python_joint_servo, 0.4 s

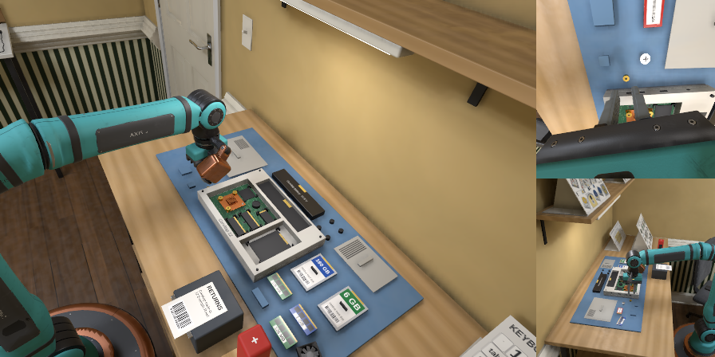R joints 5 -4 103 0 82 92, 609 -45 76, 0 0 -100, 99 -11 0, 22. Base. Camera 135 -617 743, 60 44 -67, 65 -75 8
arm.servo_j([0.080, -0.078, 1.794, -0.004, 1.423, 1.604])
arm.gripper.move(0.022)
base.move(0.000, 0.000, 0.000)

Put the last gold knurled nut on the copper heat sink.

arm.servo_j([0.077, -0.077, 1.800, 0.000, 1.416, 1.606])
